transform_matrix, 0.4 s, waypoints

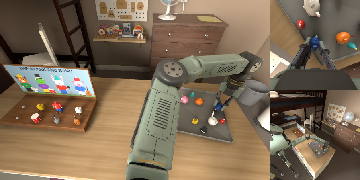R 728 -396 845, 0 0 -100, 61 79 0, 24. Base. Head 5 42. Camera 239 7 1353, 74 6 -67, 9 -100 0
matrix: -0.795 0.607 0.003 0.728 0.607 0.795 -0.003 -0.396 -0.004 0.000 -1.000 0.845; gripper: 0.024
base: 0.000 0.000 0.000
head: 0.086 0.733

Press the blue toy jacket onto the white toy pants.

matrix: -0.794 0.607 0.003 0.728 0.607 0.794 -0.001 -0.396 -0.003 0.001 -1.000 0.883; gripper: 0.014
head: 0.087 0.733
